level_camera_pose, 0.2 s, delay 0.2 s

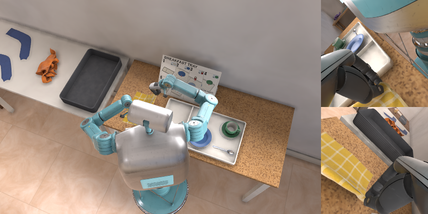R -106 1716 983, 0 100 0, -93 0 37, 0, tips 14 33 124, 18 43 123, 4 44 124. L -184 1753 786, 0 100 0, -93 0 37, 0, tips 16 -42 123, 20 -56 126, 4 -50 124. Base. Camera 1847, -4 89 45, 100 4 0
R474929496500600500407500537000t500500500i500500500m500500500 L454938446500600500407500537000t500500500i500500500m500500500 B500500500

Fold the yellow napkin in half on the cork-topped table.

R476933495500600500407500537001t503519494i502492496m501497498 L456942446t501488495i500513495m501503498
